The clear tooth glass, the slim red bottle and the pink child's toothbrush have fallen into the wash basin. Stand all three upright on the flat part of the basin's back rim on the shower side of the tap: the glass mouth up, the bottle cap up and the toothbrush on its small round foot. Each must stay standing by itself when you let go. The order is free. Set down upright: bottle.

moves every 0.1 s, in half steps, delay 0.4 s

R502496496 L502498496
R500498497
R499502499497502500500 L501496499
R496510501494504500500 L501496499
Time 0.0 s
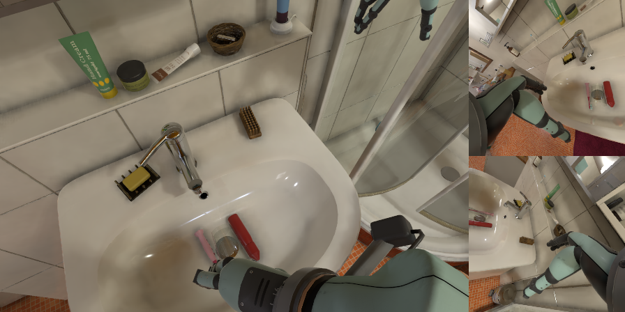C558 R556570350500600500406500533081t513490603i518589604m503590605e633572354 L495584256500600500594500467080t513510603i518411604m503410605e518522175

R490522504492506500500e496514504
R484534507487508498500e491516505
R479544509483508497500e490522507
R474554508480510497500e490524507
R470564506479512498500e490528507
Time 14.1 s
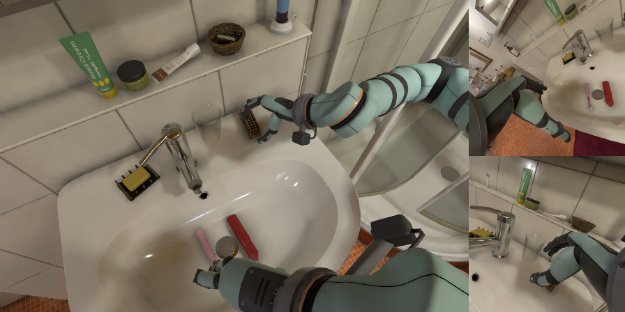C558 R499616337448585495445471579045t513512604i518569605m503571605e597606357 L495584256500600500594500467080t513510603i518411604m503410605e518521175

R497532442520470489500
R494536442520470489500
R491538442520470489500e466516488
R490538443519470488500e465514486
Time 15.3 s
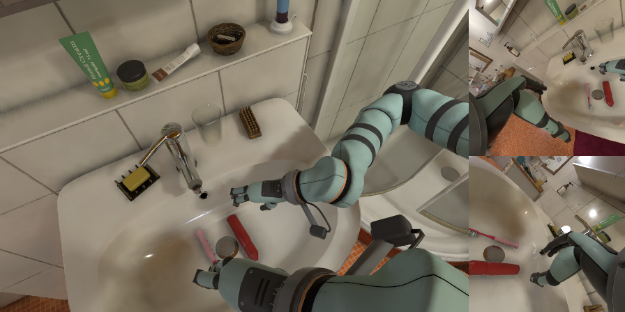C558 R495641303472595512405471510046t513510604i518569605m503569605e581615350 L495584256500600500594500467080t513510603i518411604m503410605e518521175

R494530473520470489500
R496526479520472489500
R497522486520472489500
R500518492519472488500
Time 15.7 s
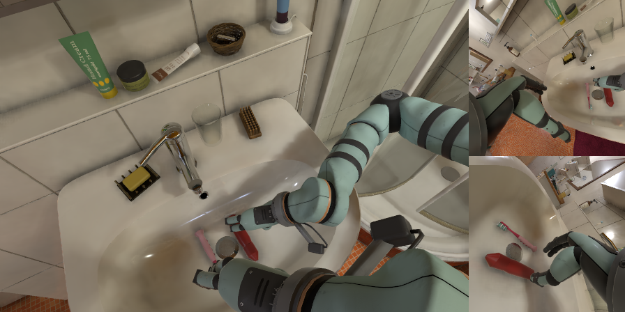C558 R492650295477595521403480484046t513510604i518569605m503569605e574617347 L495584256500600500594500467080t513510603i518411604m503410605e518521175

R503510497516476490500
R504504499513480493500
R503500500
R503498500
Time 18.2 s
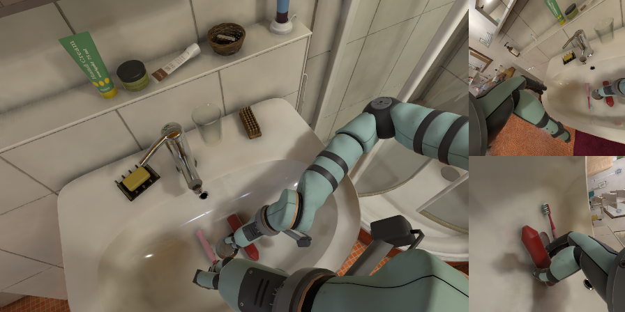C558 R489671297480591535413500450029t513519604i518560605m504561605e570618344 L495584256500600500594500467080t513510603i518411604m503410605e518521175

Rt501520495i500488497m500497498
R501494499t501517495m500495498
R502480496t501516496
R503462494i499488497e490476507
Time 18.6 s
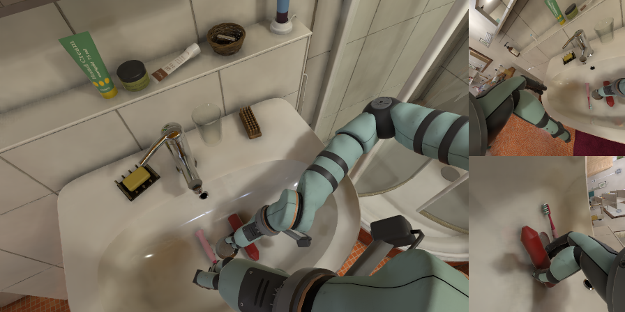C558 R489671297480591535413500450028t513518604i518560605m504558605e570618344 L495584256500600500594500467080t513510603i518411604m503410605e518521175

R503442494
R504434493
R503454494
hold
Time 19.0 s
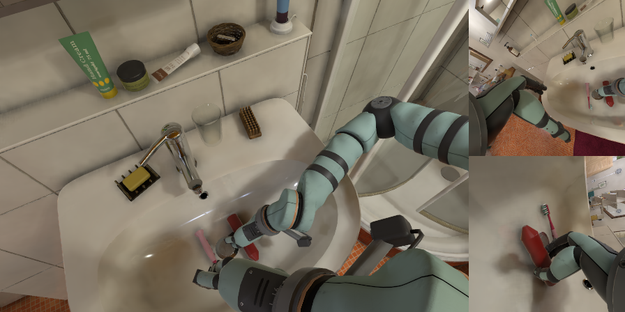C558 R489669297480591535413500450025t513521604i518558605m503559605e570618344 L495584256500600500594500467080t513510603i518411604m503410605e518521175

hold
hold
hold
R504474504494506503500
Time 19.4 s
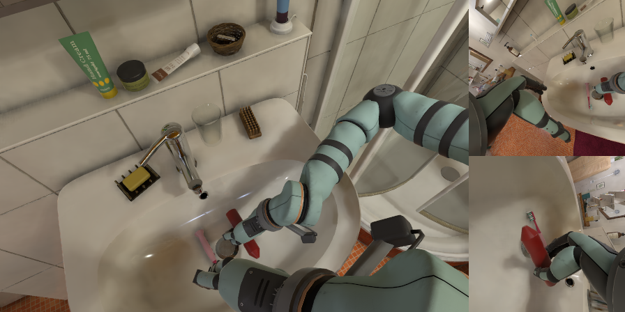C558 R489659296480591535413500450025t513521604i518558605m503559605e569611346 L495584256500600500594500467080t513510603i518411604m503410605e518521175

R505452511486512505500
R507436521480518508500
R505428526477522511500
R504430527473524512500
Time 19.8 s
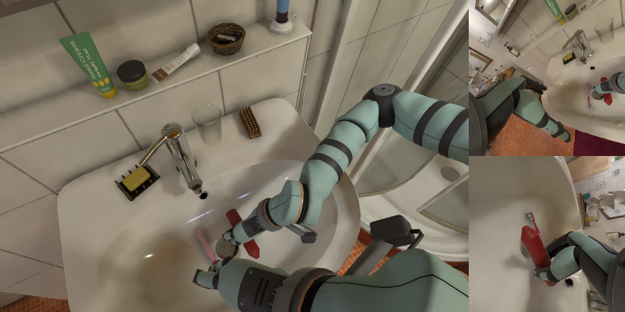C558 R489658296480592534413499450025t513521604i518558605m503559605e568611346 L495584256500600500594500467080t513510603i518411604m503410605e518521175

R504436527473522512500
R504442527474522511500
R504446527474522511500
R502452526474524511500
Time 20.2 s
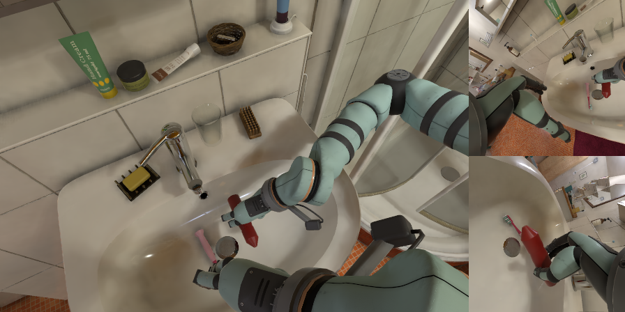C558 R490644301477595523407486465025t513521604i518558605m503559605e573606350 L495584256500600500594500467080t513510603i518411604m503410605e518521175

R502460526474524511500
R502464526474522511500
R501468527474522511500
R499472525476524512500
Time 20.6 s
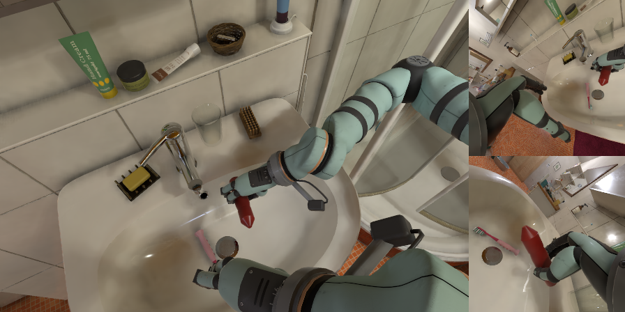C558 R490632307472596507405473485025t513521604i518558605m503559605e581602354 L495584256500600500594500467080t513510603i518411604m503410605e518522175

R498476524474524514500
R498482524473522512500
R498486524474522511500
R498488524474524511500
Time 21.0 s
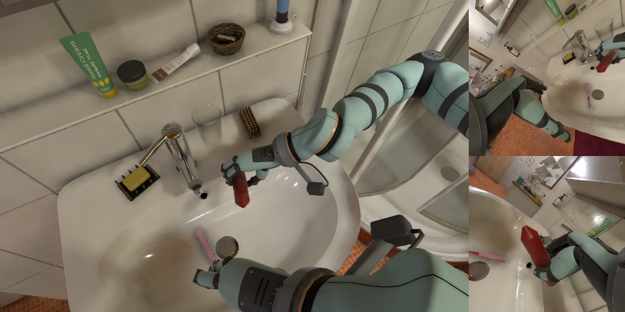C558 R490625312464593494407465508025t513521604i518558605m503559605e587601356 L495584256500600500594500467080t513510603i518411604m503410605e518522175

R497492523474524511500
R498496521476524512500
R497498520476522512500
R495498521476522512500e506530492
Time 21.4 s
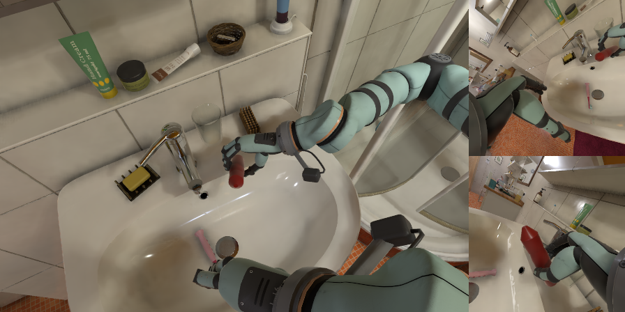C558 R489622318454587483414461532025t513521604i518558605m503559605e592603357 L495584257500600500594500467080t513510603i518411604m503410605e518522175

R494502520474524511500e503532489
R494504517474524511500
R494506517476524512500
R494508517476524512500
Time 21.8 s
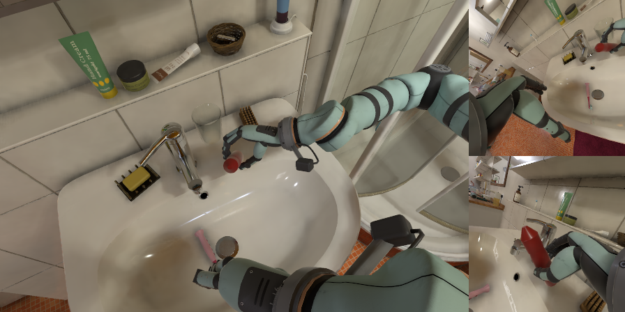C558 R488621323443578475425462554025t513521604i518558605m503559605e595609356 L495584256500600500594500467080t513510603i518411604m503410605e518522175

R493508515474522511500
R493508515474522511500
R491510514473524512500
R491510511476524512500
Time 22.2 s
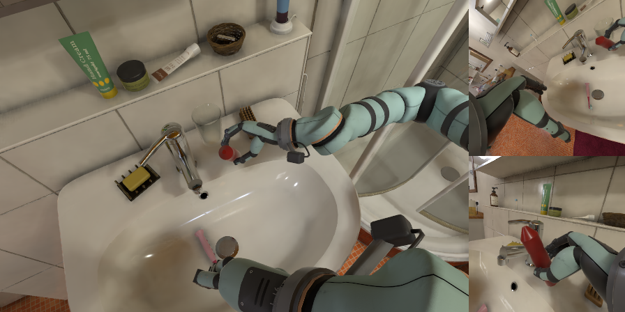C558 R486623328432568472439469573025t513521604i518558605m503559605e596617353 L495584256500600500594500467080t513510603i518411604m503410605e518521175

R491510511476524512500
R491510511474524511500
R490510510474522511500e482534467
R487510510481518509500
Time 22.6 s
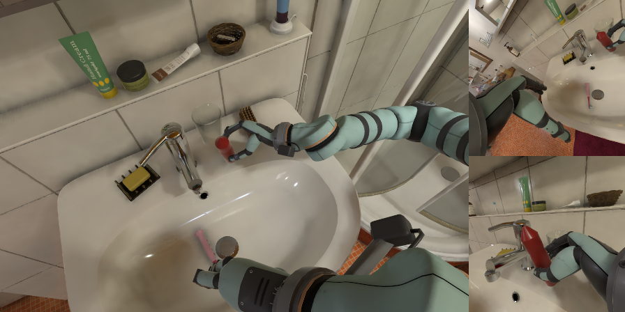C558 R483625331422555472455482588025t513521604i518558605m503559605e595628347 L495584257500600500594500467080t513510603i518411604m503410605e518521175

R486508508487514507500
R491502505
R500498500499502501500
R503496497
